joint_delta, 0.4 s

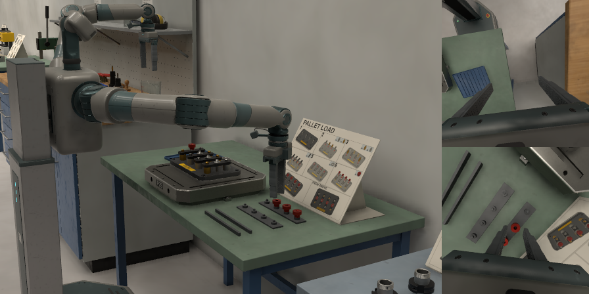R joints 101 71 -111 84 -85 80 -108, 576 -592 65, 0 0 -100, 86 50 1, 44. L joints -22 132 29 88 128 -91 18, 540 467 394, 0 0 -100, 0 100 0, 128. Torso joints 624. Base. Camera -513 -2217 703, 46 86 -24, 88 -47 0

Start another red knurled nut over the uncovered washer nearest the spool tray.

R484493476498501461503500 L500500500501500501500500 B500500500
